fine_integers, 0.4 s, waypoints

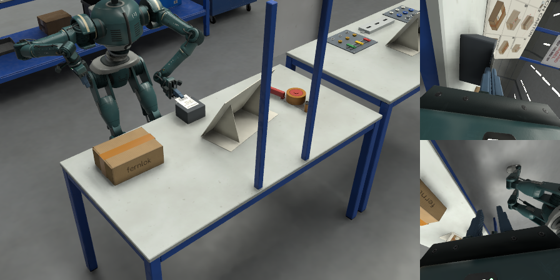R 341 -357 253, 1 26 -97, -100 1 -1, 30. L 496 97 80, 99 2 -12, 12 1 99, 0. Base. Camera 2371 -1099 1468, -64 47 -60, 60 80 -1
34113,-35660,25341,-20656,20856,2658,2978,49596,9749,7955,12879,13182,11591,0,0,0,0

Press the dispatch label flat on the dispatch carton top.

48499,-31091,22272,-20869,18857,4554,2978,44004,9681,13295,13160,13424,11331,50,22,19,5
